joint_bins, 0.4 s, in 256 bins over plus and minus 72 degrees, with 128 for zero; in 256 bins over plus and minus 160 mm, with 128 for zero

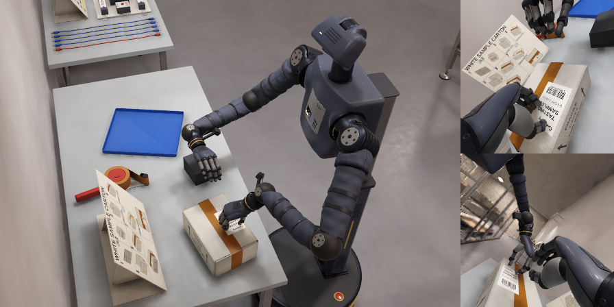R joints 29 24 -34 76 120 -78 -90, 464 -30 225, -14 73 -67, -13 65 74, 16, tips 15 31 124, 21 62 125, 5 62 125, -12 62 122, -28 65 110. L joints 47 48 -87 119 16 -62 68, 433 120 132, 0 0 -100, -95 31 0, 29, tips 15 -25 124, 21 -69 125, 4 -69 125, -12 -70 121, -27 -72 109. Torso joints 837. Base. Camera 758 1208 1648, -19 -68 -71, -97 25 2

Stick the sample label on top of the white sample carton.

128 128 128 127 128 128 128 42 128 128 128 128 128 128 128 128 128 128 128 128 128 128 128 125 125 127 123 124 131 129 79 128 128 128 128 128 128 128 128 128 128 128 128 128 128 128 128 128 128 128
